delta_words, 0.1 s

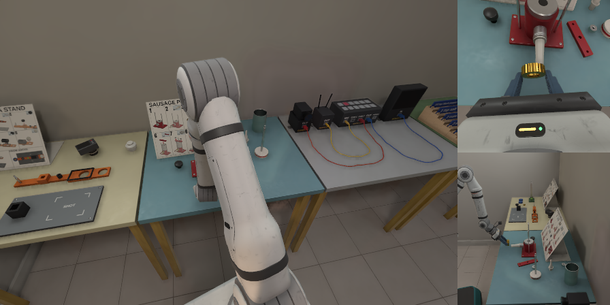R -79 703 565, -6 74 67, 95 -17 28, 48. Base. Camera 775, 0 67 74, 100 0 0

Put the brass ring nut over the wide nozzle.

R right 13 down 6 away 1 tipaway 2 cw 4 close 10 B500500500
